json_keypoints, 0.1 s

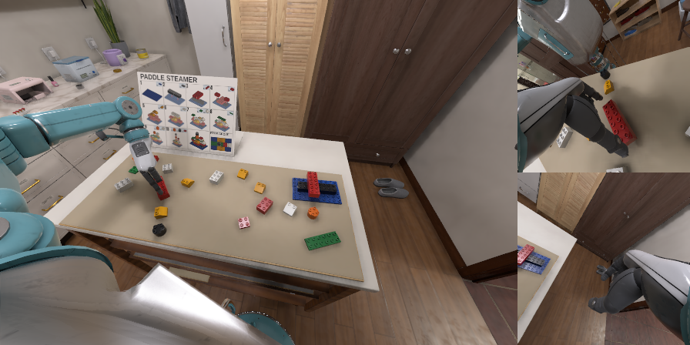R 473 -219 345, 0 0 -100, 100 0 0, 27, tips 15 18 124, 16 76 125, 6 44 74. L 330 510 57, 0 0 -100, 49 87 0, 70, tips 15 12 123, 15 -101 125, 6 -44 74. Base. Head 27 47. Camera 150 36 496, 61 31 -73, 45 -89 0
{"right": {"points": [473.1, -219.5, 464.8, 449.4, -219.3, 344.8, 496.6, -219.2, 344.8], "thumb": [15.2, 17.6, 124.4], "index": [15.5, 75.9, 125.4], "middle": [6.1, 43.8, 74.2]}, "left": {"points": [330.2, 509.7, 177.3, 352.2, 548.8, 57.4, 308.4, 470.7, 57.3], "thumb": [15.4, 12.1, 123.0], "index": [15.4, -101.2, 125.1], "middle": [6.3, -43.8, 74.0]}, "base": [0.0, 0.0, 0.000], "head": [0.467, 0.817]}

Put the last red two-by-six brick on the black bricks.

{"right": {"points": [473.1, -219.6, 464.7, 449.2, -219.3, 344.7, 496.9, -219.3, 344.7], "thumb": [15.2, 17.3, 124.5], "index": [15.5, 76.1, 125.4], "middle": [6.1, 43.8, 74.6]}, "left": {"points": [330.2, 509.7, 166.3, 352.2, 548.8, 46.4, 308.4, 470.8, 46.3], "thumb": [15.6, 12.1, 123.5], "index": [15.5, -105.2, 124.0], "middle": [6.3, -43.8, 74.1]}, "base": [-0.1, 0.2, 0.000], "head": [0.464, 0.818]}
